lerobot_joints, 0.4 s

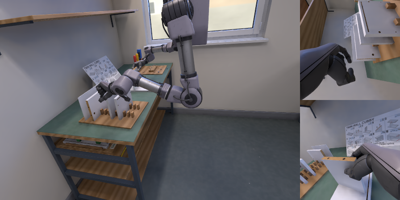R joints 8 44 68 113 -63 -26, 486 -405 954, 2 82 -57, 99 7 13, 10, tips 17 33 124, 21 59 125, 5 57 125, -12 55 121, -29 52 108. L joints -15 9 128 34 -45 -81, 480 245 1026, 80 20 -57, -38 90 -21, 6, tips 16 -31 108, 22 -62 110, 5 -43 74, -11 -40 66, -27 -38 59. Torso joints 577. Base. Camera -30 959 1417, 26 -84 -47, -97 -23 -11
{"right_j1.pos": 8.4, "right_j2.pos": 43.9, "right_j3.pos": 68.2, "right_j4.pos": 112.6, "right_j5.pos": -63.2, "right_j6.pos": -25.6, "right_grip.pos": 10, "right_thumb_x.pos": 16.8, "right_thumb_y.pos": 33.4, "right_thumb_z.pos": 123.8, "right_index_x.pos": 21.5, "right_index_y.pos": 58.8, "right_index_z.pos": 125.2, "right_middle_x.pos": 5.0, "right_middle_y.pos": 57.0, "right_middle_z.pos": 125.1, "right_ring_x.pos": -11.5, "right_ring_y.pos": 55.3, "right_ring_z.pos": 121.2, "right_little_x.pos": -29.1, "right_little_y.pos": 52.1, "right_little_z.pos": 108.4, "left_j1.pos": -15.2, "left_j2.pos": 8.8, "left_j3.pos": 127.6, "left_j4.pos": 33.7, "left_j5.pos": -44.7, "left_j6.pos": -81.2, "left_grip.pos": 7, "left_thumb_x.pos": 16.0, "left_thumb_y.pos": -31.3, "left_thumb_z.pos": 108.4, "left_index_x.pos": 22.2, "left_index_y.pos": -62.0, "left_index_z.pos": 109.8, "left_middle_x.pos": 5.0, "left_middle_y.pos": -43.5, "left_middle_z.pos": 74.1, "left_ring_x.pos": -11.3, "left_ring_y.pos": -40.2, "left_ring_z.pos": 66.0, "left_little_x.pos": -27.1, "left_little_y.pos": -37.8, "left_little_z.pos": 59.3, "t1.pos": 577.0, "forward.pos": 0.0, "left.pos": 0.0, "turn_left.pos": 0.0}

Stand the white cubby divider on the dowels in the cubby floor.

{"right_j1.pos": 9.7, "right_j2.pos": 41.9, "right_j3.pos": 64.4, "right_j4.pos": 111.3, "right_j5.pos": -64.1, "right_j6.pos": -28.2, "right_grip.pos": 0, "right_thumb_x.pos": 19.8, "right_thumb_y.pos": 70.4, "right_thumb_z.pos": 104.8, "right_index_x.pos": 19.5, "right_index_y.pos": 37.8, "right_index_z.pos": 115.9, "right_middle_x.pos": 5.0, "right_middle_y.pos": 46.0, "right_middle_z.pos": 120.1, "right_ring_x.pos": -11.5, "right_ring_y.pos": 51.3, "right_ring_z.pos": 119.2, "right_little_x.pos": -30.2, "right_little_y.pos": 53.1, "right_little_z.pos": 108.4, "left_j1.pos": -15.3, "left_j2.pos": 9.2, "left_j3.pos": 127.8, "left_j4.pos": 33.7, "left_j5.pos": -44.8, "left_j6.pos": -80.8, "left_grip.pos": 7, "left_thumb_x.pos": 16.1, "left_thumb_y.pos": -30.8, "left_thumb_z.pos": 108.4, "left_index_x.pos": 22.3, "left_index_y.pos": -62.1, "left_index_z.pos": 110.2, "left_middle_x.pos": 5.0, "left_middle_y.pos": -43.5, "left_middle_z.pos": 74.2, "left_ring_x.pos": -11.4, "left_ring_y.pos": -40.1, "left_ring_z.pos": 65.7, "left_little_x.pos": -27.1, "left_little_y.pos": -37.7, "left_little_z.pos": 59.4, "t1.pos": 576.1, "forward.pos": 0.1, "left.pos": 0.0, "turn_left.pos": 0.0}
